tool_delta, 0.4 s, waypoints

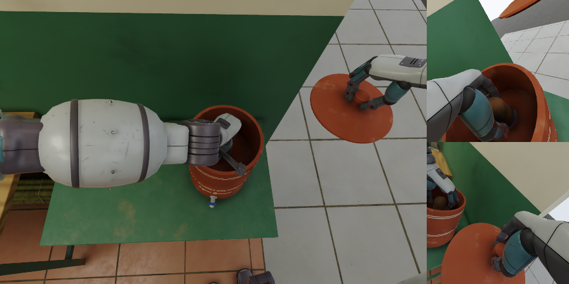R 403 496 359, -4 100 5, -66 -6 75, 18, tips 21 37 153, 29 78 154, 5 75 154. L 59 653 288, -2 100 0, -46 -1 -89, 58, tips 21 -19 153, 30 -97 154, 6 -97 154. Camera 925, 4 91 42, 100 -4 0

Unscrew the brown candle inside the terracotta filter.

R500500498500500500485t501514496i500490497m500496498 L500500500501501558501t500500500i500500500m500500500
